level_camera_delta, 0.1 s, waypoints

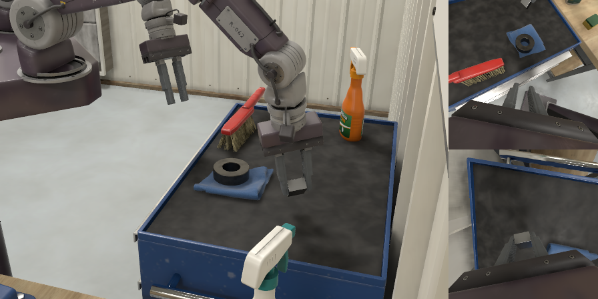R 141 552 925, 16 98 12, -98 18 -11, 35. L -113 494 1237, 23 91 -36, -84 0 -54, 25. Camera 626, 0 46 89, 100 0 0

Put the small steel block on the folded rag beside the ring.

R477501522525511503490 L499500500499500499500
